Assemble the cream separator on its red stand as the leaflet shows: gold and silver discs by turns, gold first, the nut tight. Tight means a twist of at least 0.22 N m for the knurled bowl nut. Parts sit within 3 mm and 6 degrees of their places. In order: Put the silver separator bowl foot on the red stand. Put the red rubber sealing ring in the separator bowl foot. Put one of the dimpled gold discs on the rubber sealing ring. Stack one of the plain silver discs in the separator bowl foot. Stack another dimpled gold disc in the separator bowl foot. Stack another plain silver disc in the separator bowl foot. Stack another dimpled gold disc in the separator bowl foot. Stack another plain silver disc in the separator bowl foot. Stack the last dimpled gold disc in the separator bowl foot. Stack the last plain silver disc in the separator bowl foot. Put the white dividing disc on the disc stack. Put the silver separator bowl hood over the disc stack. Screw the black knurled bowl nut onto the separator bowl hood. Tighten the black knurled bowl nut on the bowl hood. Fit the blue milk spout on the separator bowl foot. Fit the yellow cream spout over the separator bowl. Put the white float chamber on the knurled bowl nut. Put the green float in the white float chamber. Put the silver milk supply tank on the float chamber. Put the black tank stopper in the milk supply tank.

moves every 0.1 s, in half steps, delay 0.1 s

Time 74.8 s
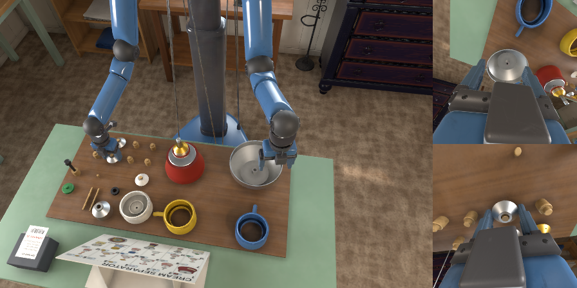C557 R370795425500600501402500518057e401701489 L535731375500600500400500493083e525694452

R521436497
R537422495
R556422493502500499500
R568430492
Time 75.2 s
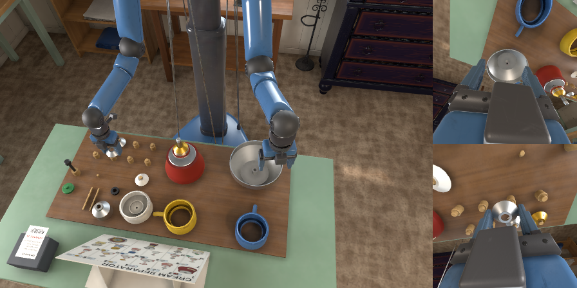C557 R378778424500600500402500518057e407703497 L535731375500600500400500493083e525694452

R574434489
R576434489
R576434489
R577436490
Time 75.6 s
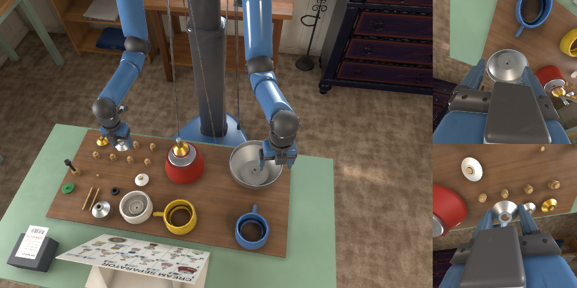C557 R392765422500600500402500518057e410704500 L535732375500600500400500493083e525694452

R578436490
R580438489
R581440486
R583444485
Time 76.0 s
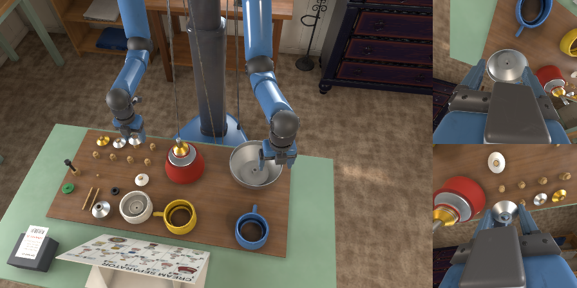C557 R409751420500600500402500518057e413704499 L535731375500600500400500493083e525694452

R586450486
R589456485
R594472485
R598486483
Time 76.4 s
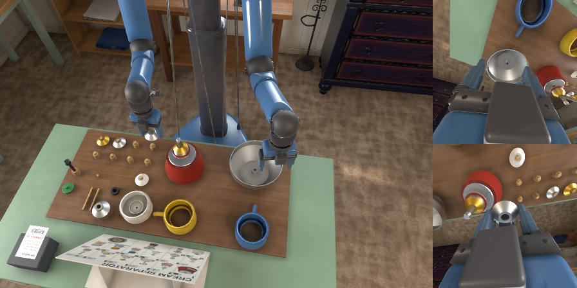C557 R429741416500600500402500518057e416703494 L535731375500600500400500493083e525694452

R592502486
R580514489
R555516491
R531510495
